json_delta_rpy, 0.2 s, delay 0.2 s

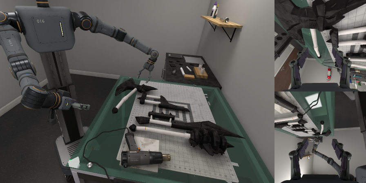R 556 -4 289, -34 69 -64, -88 -47 -4, 76. L 304 583 156, 2 -49 -87, 89 40 -21, 76. Camera 1173 -128 745, -67 51 -54, 58 81 5

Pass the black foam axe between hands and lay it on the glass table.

{"done": true}
